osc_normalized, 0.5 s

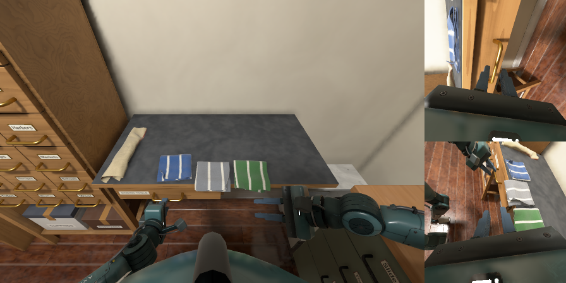R 337 -128 934, 34 74 -57, 85 1 52, 24. L 413 168 805, 85 0 -53, -53 0 -85, 24. Base. Head 0 42. Camera 113 0 1380, 74 0 -67, 0 -100 0

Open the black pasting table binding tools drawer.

[0.000, 0.000, 0.000, 0.000, 0.000, 0.000, 0.57, 0.131, 0.002, -0.081, 0.001, 0.039, 0.002, 0.56, 0.000, 0.000, 0.000, 0.000, 0.000]
